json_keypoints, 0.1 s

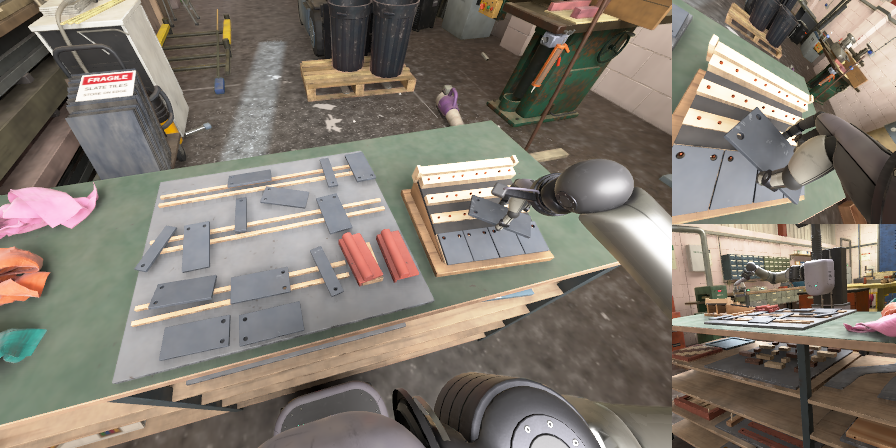R 363 -429 945, 7 7 -100, 77 -64 0, 36, tips 12 6 105, 12 70 105, 5 38 53, -8 36 47. Base. Head -14 53. Camera 122 -21 1348, 59 -15 -80, -25 -97 0
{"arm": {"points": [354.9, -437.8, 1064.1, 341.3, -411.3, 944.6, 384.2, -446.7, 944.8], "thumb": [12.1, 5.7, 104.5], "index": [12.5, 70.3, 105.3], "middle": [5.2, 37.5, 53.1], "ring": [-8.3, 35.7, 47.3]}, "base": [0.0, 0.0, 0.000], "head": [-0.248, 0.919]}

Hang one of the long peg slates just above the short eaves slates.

{"arm": {"points": [342.1, -464.0, 1059.3, 343.7, -440.3, 939.9, 364.1, -475.6, 940.2], "thumb": [13.7, 27.6, 102.6], "index": [14.7, 50.8, 102.4], "middle": [5.2, 37.6, 53.0], "ring": [-8.3, 35.8, 47.2]}, "base": [0.0, 0.1, 0.000]}
